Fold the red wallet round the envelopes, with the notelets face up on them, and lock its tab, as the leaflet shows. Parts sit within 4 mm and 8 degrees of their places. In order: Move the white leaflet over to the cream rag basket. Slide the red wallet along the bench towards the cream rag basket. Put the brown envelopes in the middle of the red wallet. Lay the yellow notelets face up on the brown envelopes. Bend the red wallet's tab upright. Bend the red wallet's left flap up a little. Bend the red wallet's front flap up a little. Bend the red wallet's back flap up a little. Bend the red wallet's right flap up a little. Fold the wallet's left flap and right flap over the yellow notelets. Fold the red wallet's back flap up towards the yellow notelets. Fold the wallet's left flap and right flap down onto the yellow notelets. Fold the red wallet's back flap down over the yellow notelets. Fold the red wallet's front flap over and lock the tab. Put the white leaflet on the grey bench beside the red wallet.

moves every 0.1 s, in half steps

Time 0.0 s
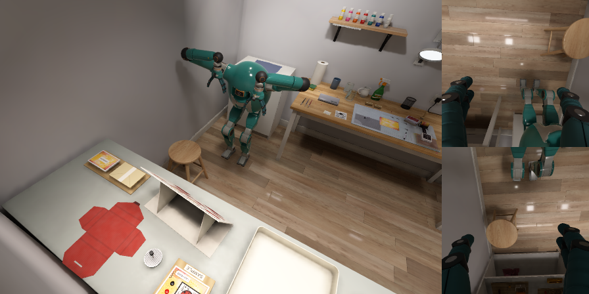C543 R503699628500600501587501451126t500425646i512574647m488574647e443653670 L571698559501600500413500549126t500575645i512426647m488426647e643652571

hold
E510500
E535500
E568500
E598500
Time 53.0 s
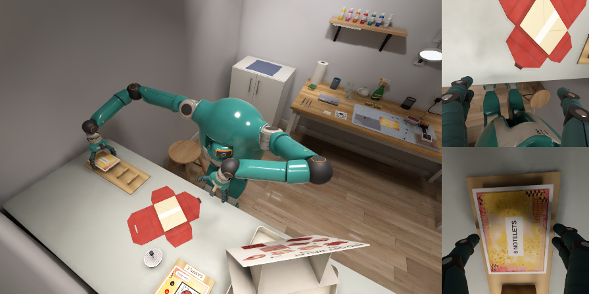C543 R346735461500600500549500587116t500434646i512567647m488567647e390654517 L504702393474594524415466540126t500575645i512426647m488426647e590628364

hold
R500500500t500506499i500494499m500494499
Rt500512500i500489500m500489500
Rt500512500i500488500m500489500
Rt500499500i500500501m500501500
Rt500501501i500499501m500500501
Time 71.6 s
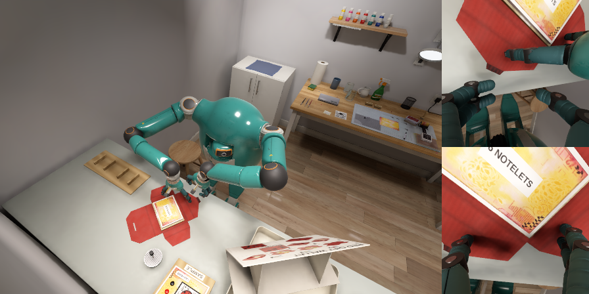C543 R458742409501600506405499530126t500424645i512576646m488575647e401680454 L485727411476594526418466546059t500539637i512463638m488463638e554635361

Rm500498500
Rt500502501
Ri500493503
hold
L500510500
R500516504 L504524504
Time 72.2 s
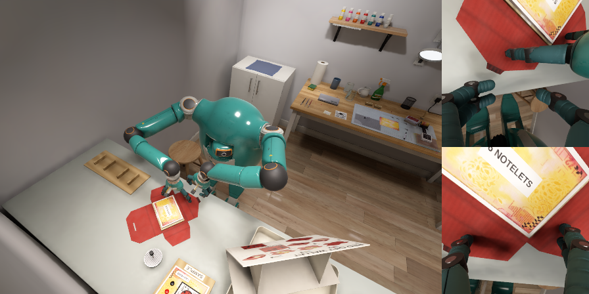C543 R458742409500600506405499530126t500424645i512575646m488574646e401680454 L485728411476594526418466546059t500539637i512463638m488463638e554636361

Ri500493503 L507538509
R500518502t500503501 L509550513
R502520502i500492503 L505550510
L501540506
L496528498
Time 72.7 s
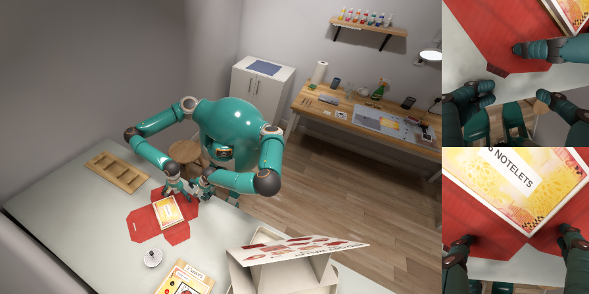C543 R458742409500600506405499530126t500424645i512575646m488574646e401680454 L487739414476594526418466546059t500539637i512463638m488463638e550643360

L493518493
Rt500504502 L489510491
Ri500491503m500498502 L487506491
L489502491i500497502
Ri500490503 L491498493
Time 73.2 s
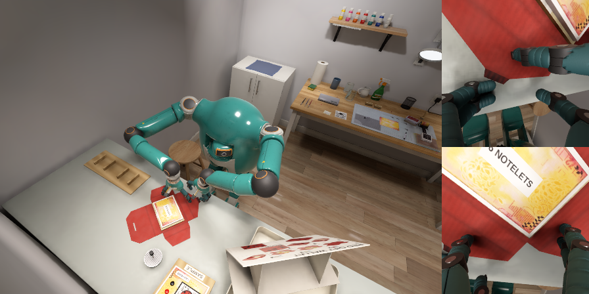C543 R458742409500600505405499530126t500425645i512575646m488575647e401680454 L485740413476594526418467546058t500539637i512464637m488463638e549645360

L491496491i500497503
R500520504 L493496491i500497502
Ri500490503m500497500 L493494491
Ri500489503 L491494489
L491494489
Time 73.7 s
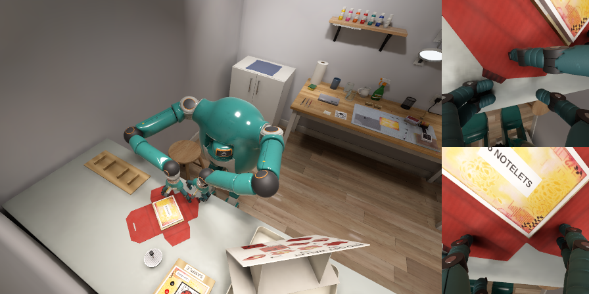C543 R458742409500600505405499531126t500424645i512575646m488574647e401680454 L484739413476594526417466545060t500539637i512459639m488463638e549644360

Rt500505502 L491492489i500501500
Ri500489504 L489492489
Rm500498501 L487494487i500504499
L483498485
Rt500506503i500489505 L481502484i500506499
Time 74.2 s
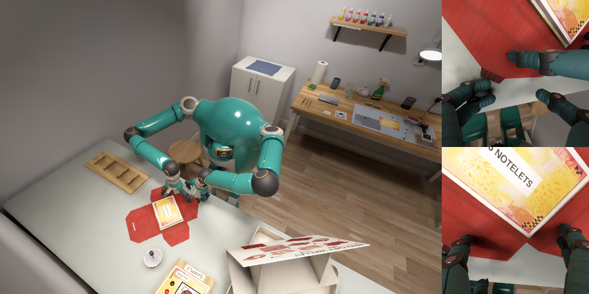C543 R458742409500600505405499532126t500424645i512575646m488574646e401680454 L483739412477594527417467545062t500539637i512456639m488463638e548644360

L479504484i500508498
Ri500488505 L479506484i500510498
L479508484i500512498
L481508486i500513499
Rt500505501i500487504 L483500487i500515500e498496502
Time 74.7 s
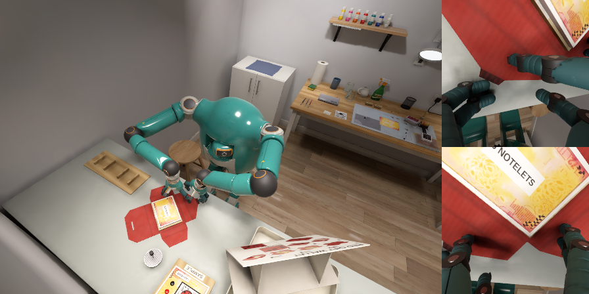C543 R458742409501600505405499532126t500425646i512576646m488575646e401680454 L482740411478594526416468544062t500539637i512456637m488463638e547645360

R503518506 L485488487i500515500
R503510506i500486504 L491476485500514506500i500516500
R505496506 L505470482500528506500i500518498
R500484504504496500500m500497502 L520472480500542504500i500517498
R488478495506498499500i500491503m500500501 L536480481500552500500i500499500
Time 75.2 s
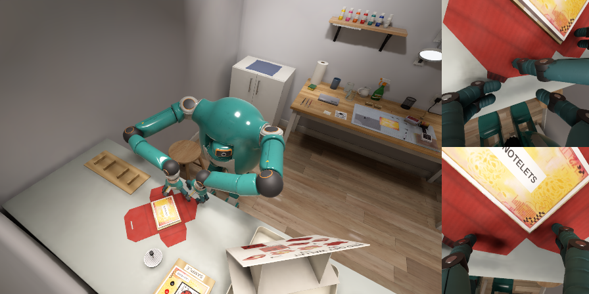C543 R457739409500600507405498531122t500429647i512564650m488572647e401679454 L485734407482594530428467561054t500539637i512473637m488463638e552643359

R475482486508500497500t500498499i500503499m500501499 L536482483500552500500i500492501
R462494479512502497500t500496499i500509497 L529486486500546500500i500490501
R461508481510502497500i500511497m500501499 L521492492500532500500
R475522488506502497500t500497499
R488530495i500504499 L502500498500504500500
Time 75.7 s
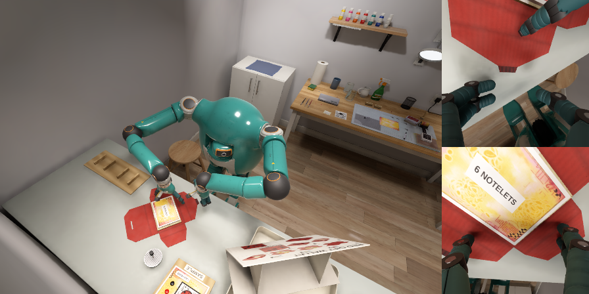C543 R450741405504599515405499532126t500425646i512573647m488574647e400678454 L491731405491594534449466579059t500539637i512463638m488463638e558644358

R496528498
R498520498 L500502500
R496520500
hold
hold
Ri500498500
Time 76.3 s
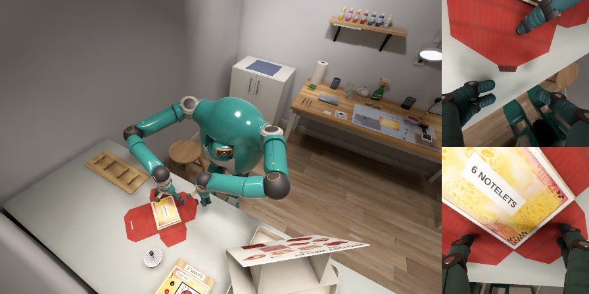C543 R450742405503599515405498532126t500425645i512575646m488574647e401679454 L491731405491594534449466579059t500539637i512463638m488463638e558644358

hold
Ri500497501
Rt500500501
R498518500502500500500
Rt500501501i500496502
R498520500
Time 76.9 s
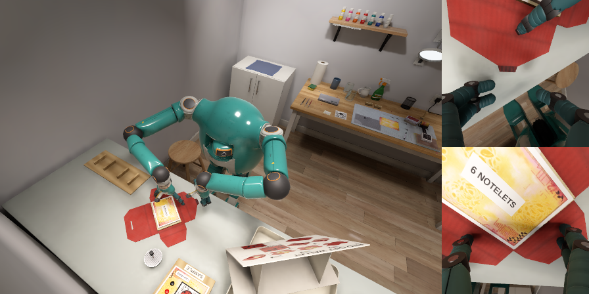C543 R450742405503599515405498532126t500424646i512575646m488574647e401679454 L491731405491594534449466579059t500539637i512463638m488463638e558644358

hold
R498518500i500496502
R498510500t500501500
R498500500i500495502 L496502498
R498488500i500495502 L496500500500494500500
R500476500 L496498504500488500500
R506478502498500500500i500500501 L495498508500482500500e496486504
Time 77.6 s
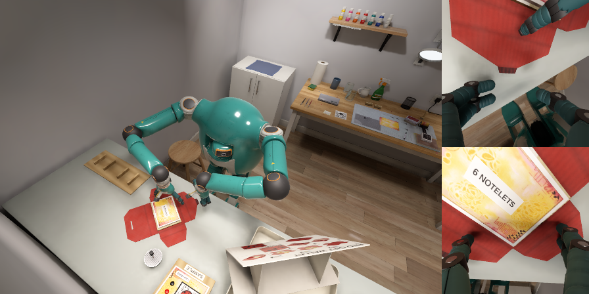C543 R450739405503599515405498532126t500425646i512571648m488574647e400677454 L490731405489594533446466577059t500539637i512463638m488463638e558644358

R514488505496502502500i500502499e498488498 L493500509500478500500
R527496510492504503500i500503499 L491500511500476500500
R537498515490506503500 L489500509500476500500
R533506513492506501500t500499500 L491498509502476500500
R519512508494504501500 L491498509502476500500
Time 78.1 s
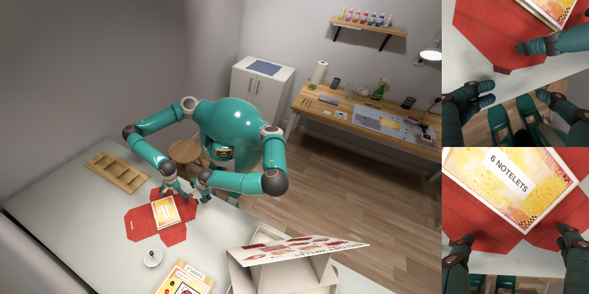C543 R456737407501600508407498536126t500425646i512574647m488574647e401677453 L488731408483594531430466563059t500539637i512463638m488463638e556641359

R508522503 L491500509500476500500
R502528502 L491500509500480500500
R500528500 L496500506500486500500
R500522500 L498500502500492500500
Rt500501500i500499500
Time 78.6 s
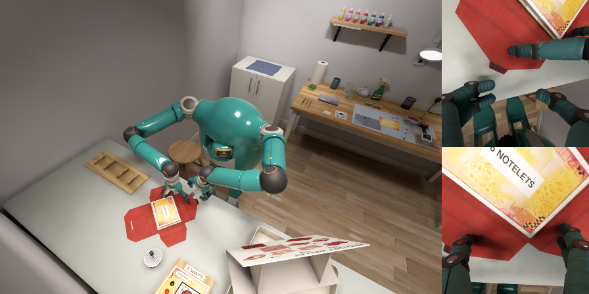C543 R457742408501600506407499536126t500424646i512575646m488575646e401679453 L486730409478594527421466552059t500539637i512463638m488463638e554638360

R498518502
hold
Ri500497501
L498502500
L500514502
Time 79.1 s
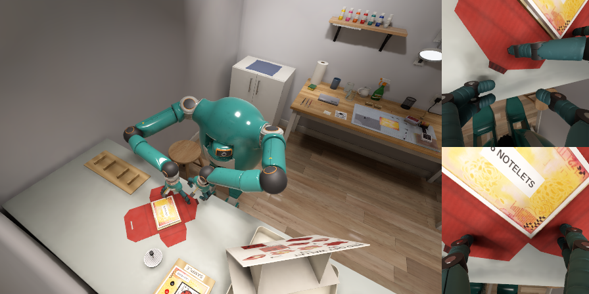C543 R457742408501600506407499536126t500424645i512576646m488575646e401679453 L486731410478594527421466551059t500539637i512463638m488463638e554639360

Ri500496502m500498501 L500528506
L500538506500498500500e482516501
L498538504e482516501
Ri500495502 L496530502e484516501
Rt500502501 L494522498
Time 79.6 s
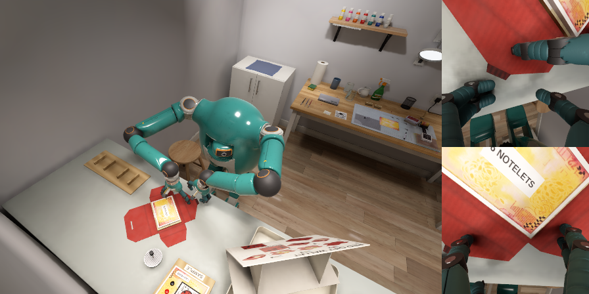C543 R457742408501600506407499536126t500424645i512576646m488575646e401679453 L486740411478594527421466551059t500539637i512463638m488463638e550643360

Rm500498501 L492512495
Ri500494503 L492504495
Rm500497501 L492504495i500498501
L492502495
Li500497502
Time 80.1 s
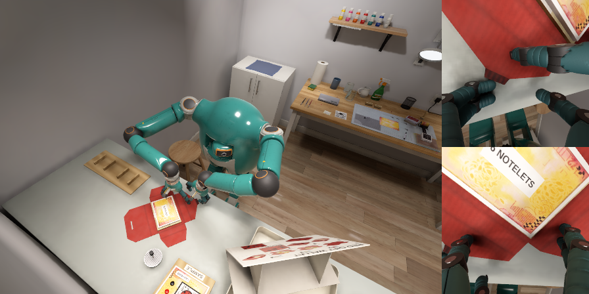C543 R457742408501600506407498536126t500424645i512575646m488574647e401680453 L484740410478594527421467551058t500539637i512464637m488463638e549644360

Rt500503501i500493502
Li500497502
Li500496502
Ri500493503 L498504496
Li500496502
Rt500504502i500492503 L496504496
Ri500492503 L494504496i500495502
L494502496
Ri500491503 L494500496i500495503
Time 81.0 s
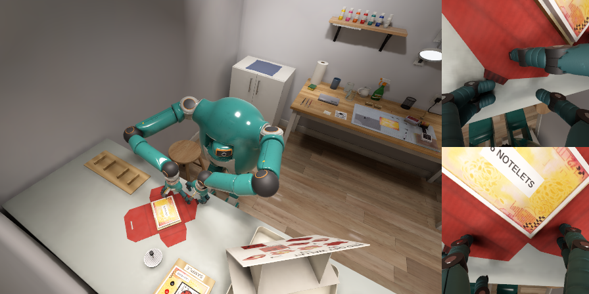C543 R457742408501600506407499536126t500424645i512575646m488574646e401680453 L484740410478594527420467550059t500539637i512463638m488463638e549644360

L495498494i500495502
Rt500505502 L495496494
L497494494
Ri500491504 L498494496
L498496496
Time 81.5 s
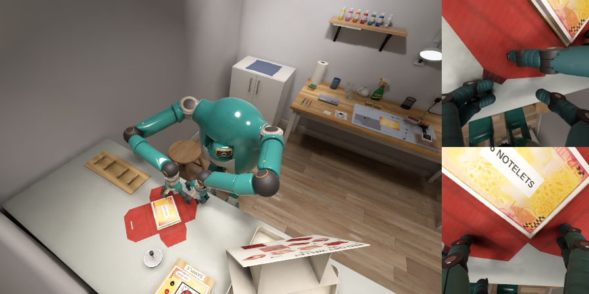C543 R457742408501600506407499536126t500424645i512575646m488574646e401680453 L483739410478594527421466551060t500539637i512460640m488463638e549644360

Ri500490504 L498498496i500499500
Rt500505502 Li500500499
Li500501499
Rt500506502
Ri500489503 Li500501499
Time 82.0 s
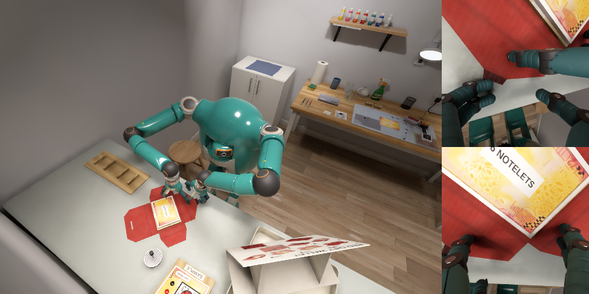C543 R457742408501600506407498536126t500424645i512575646m488574646e401680453 L483738410478594527421466551060t500539637i512460639m488463638e549643360

Li500502499
Rt500506503i500489504
Li500502499
Li500503499
Ri500488504
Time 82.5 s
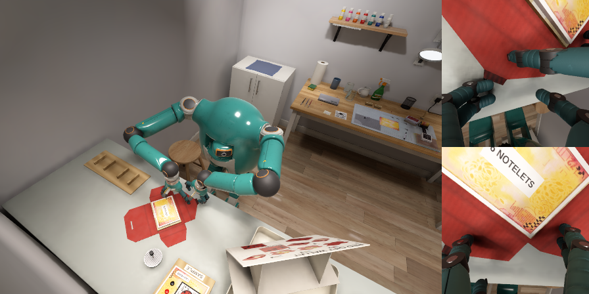C543 R457742408501600506407499536126t500425646i512575646m488574646e401680453 L483738410478594527421466551060t500539637i512461638m488463638e549643360

hold
Rt500506502 Li500503500
Li500504500
hold
Ri500487504 L496498498
L494498498i500504499
L492498497
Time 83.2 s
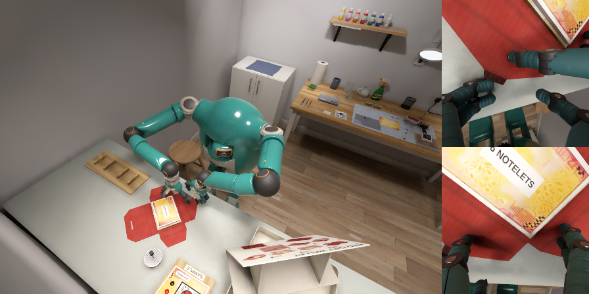C543 R457742408501600506407499536126t500424645i512575646m488574647e401680453 L483738410478594527421466551060t500539637i512461638m488463638e549643360

Rt500507503m500497502 L492498495
L490498495i500505499
Ri500487505 L490500495
L490502495i500504500
Ri500486505 L490504495
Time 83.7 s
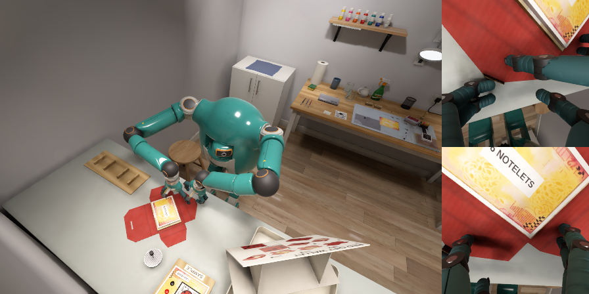C543 R457742408501600506407499536126t500425646i512575646m488574647e401679453 L481738409478594527421466551059t500539637i512463638m488463638e549643360

Rt500507502 L488506495
Rm500498500 L488510495
L490512495
L492512495i500501500
Ri500486504 L494508496i500500501
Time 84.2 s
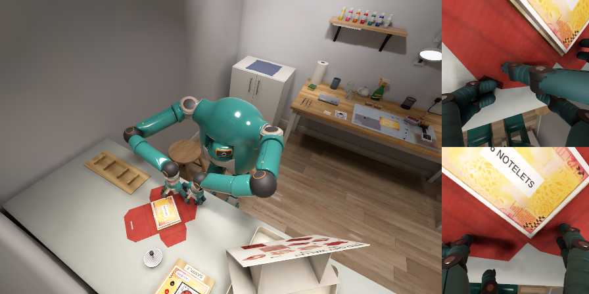C543 R457742408501600506407498536126t500424645i512575647m488574647e401679453 L479740408478594527421466551057t500539637i512466637m488463638e547646360

L498500496i500498501
R498514500 L502492496500502500500i500497501
R498504500t500508503 L508480495500508500500i500496501
R500492502 L515472491500518500500i500496501
R500480500i500487504 L525472484500534500500
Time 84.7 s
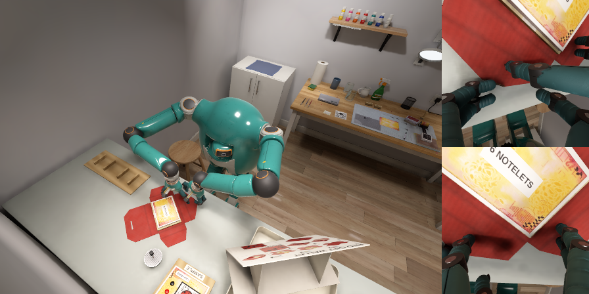C543 R457741408501600507407498536124t500429647i512568649m488573647e401679453 L481736406479594528424466556059t500539637i512463639m488463638e550644360

R494476498502500498500i500493502m500501500 L534478481500548500500i500499500
R477484492506500497500t500496499i500506499 L536484479500554500500e527504494
R463496487510502497500t500494498i500511497 L532488483500548498500
R459502485512502497500t500494498i500512497 L519492490500532498500
R465510487510502497500i500507497 L510498495500516500500
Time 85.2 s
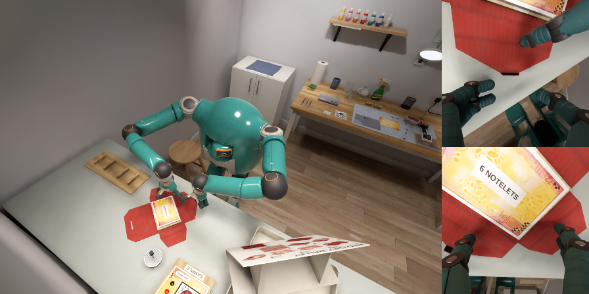C543 R451738406503599513407498537126t500427646i512570648m488574647e400676454 L489731402492594534452467581059t500539637i512462639m488463638e556645358

R481520492t500498499
R492528497
R498530500
R500524500i500501500
hold
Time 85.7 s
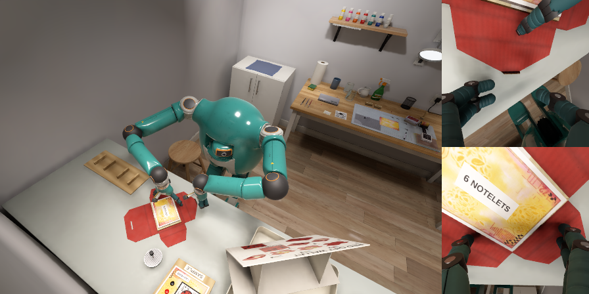C543 R448741404504599514407498538126t500425645i512574646m488574647e400678454 L489731402493594534454467582059t500539637i512462639m488463638e556645358

R498520502
hold
hold
Rt500499500 L498516498500502500500
Ri500499500 L498530496500506500500
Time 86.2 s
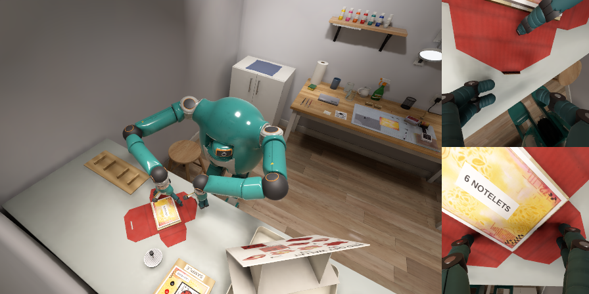C543 R448741404504599514407498538126t500425645i512575646m488574647e400678454 L489733402493594534454466582059t500539637i512462639m488463638e556646358

L497538494
L494536496500504500500
Ri500499501 L492528497
L490516497
L488508497
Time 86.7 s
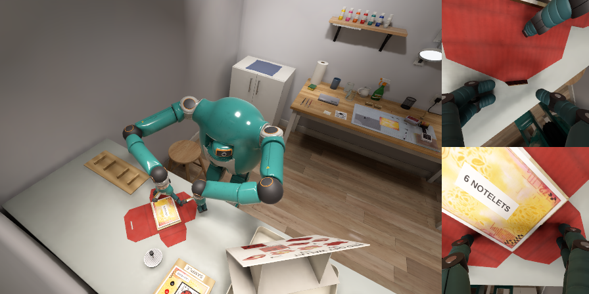C543 R448741404504599514407498538126t500425646i512574646m488574647e400678454 L488740401494594534457466584058t500539637i512463638m488463638e553651358

L488504499
L490500499
L490498499i500498501
Ri500498501 L492494497i500498501
L492490497
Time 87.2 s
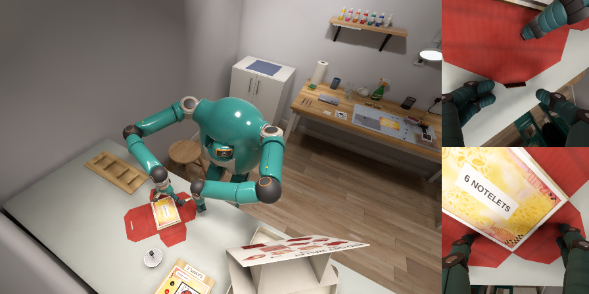C543 R448741404504599514407498538126t500425646i512574647m488574647e400678454 L487740402494594534456467584059t500539637i512462638m488463638e552651358

L490484497
L488480497i500501500
L485474493
L481470490i500504499
L477472490
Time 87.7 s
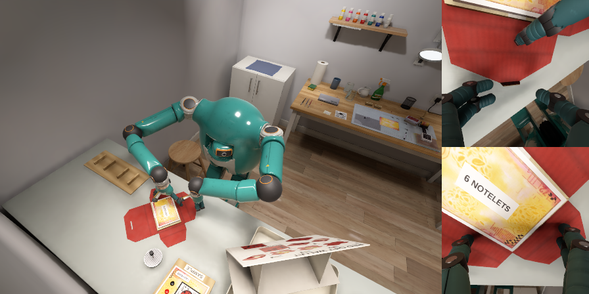C543 R448741404504599514407498538126t500425646i512574647m488574647e400678454 L484734401494594534457467584060t500539637i512461639m488463638e552648358

L479478490
L477480488
L475482488
Ri500498501 L481490490e488492505
L491496493
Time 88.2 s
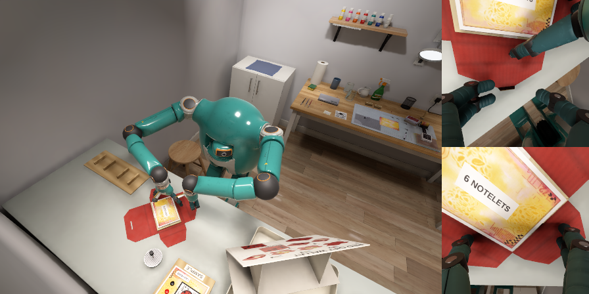C543 R448741404504599514407498538126t500425645i512574647m488574647e400678454 L479730399494594534457467584059t500539637i512462638m488463638e549647359

L502500496
L516504497
L527504494
L533502493
L533500485500496500500
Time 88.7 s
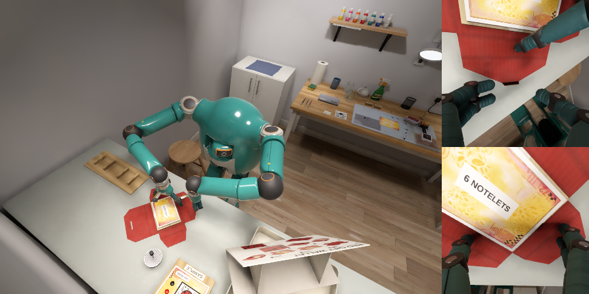C543 R448741404504599514407498538126t500425645i512574647m488574647e400678454 L484729397494594534457466584059t500539637i512462638m488463638e553646358

L529498470498488500500
L505492442496464504500
L479484416491440507500e534474501
L462482401489430507500e520470504
L452484398489430507500e504476504
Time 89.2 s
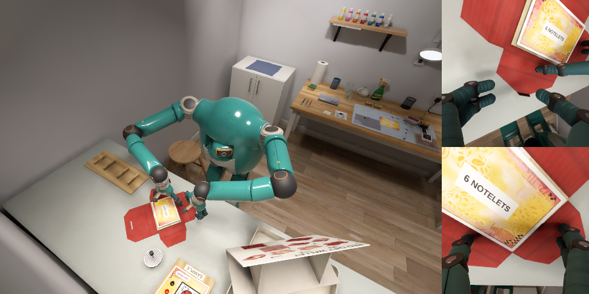C543 R448741404504599514407498538126t500425645i512574647m488574647e400678454 L483726381479595523429469563059t500539637i512462638m488463638e563641358

L446492399489436507500e486486505
L442498399489442507500e474496504
L442500399489446507500e463500505
L444502403491448507500e457500507
Rt500501500i500497500 L451498416492456505500
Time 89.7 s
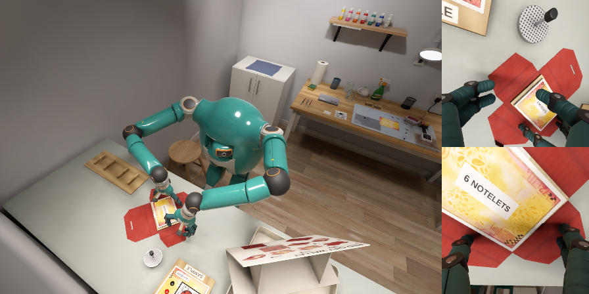C543 R448741404504599514407498538126t500425645i512574647m488574647e400678454 L468725353466594500408467521059t500539637i512462638m488463638e555640359

L461500437494466503500
L477500464496480502500
Ri500497501 L491502485498492502500
Ri500497502
hold
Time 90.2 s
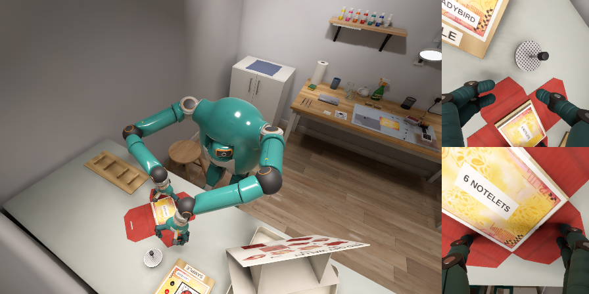C543 R448742404504599514407498538126t500424645i512575645m488574647e400678454 L463725344465593491406466506059t500539637i512462638m488463638e550640360

Rt500501501
Ri500496502
Rt500501501i500496502 L500504500
hold
hold
Ri500496502
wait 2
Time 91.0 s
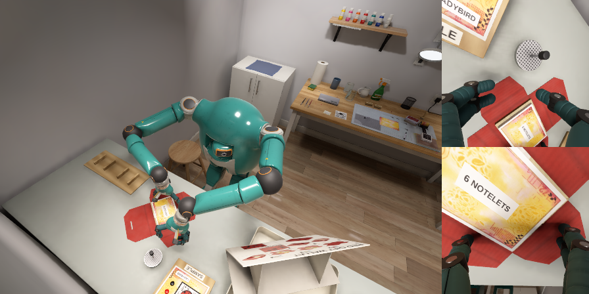C543 R448741404504599514407498538126t500425646i512574647m488574647e400678454 L463726345465593491406466507059t500539637i512462638m488463638e551640360

L494518496
L493536491
L491552487
Rt500502501 L489556485500498500500
L493552491
